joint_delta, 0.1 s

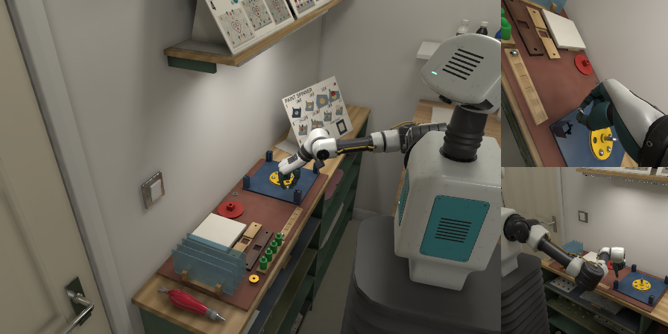R joints -16 66 107 61 -44 -9, 413 -462 94, 4 -11 -99, 92 38 0, 3, tips 15 34 125, 16 60 126, 7 44 68, -10 41 61, -21 40 55. Torso joints 443. Base. Camera 192 762 970, 24 -81 -54, -96 -28 -1

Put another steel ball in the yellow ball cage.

R552506406622489312497t501505499i501495499m500500500r500500500l500500500 B500500500
